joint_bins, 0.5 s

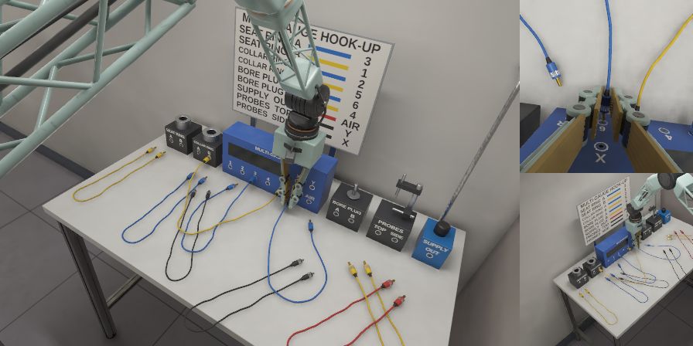R joints 7 60 83 0 38 -7, 929 -107 54, 0 0 -100, 0 100 0, 13. Torso joints 239. Base. Camera 193 -384 754, 70 37 -62, 52 -85 8

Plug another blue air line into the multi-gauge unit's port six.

128 132 116 128 136 128 0 128 128 128 128
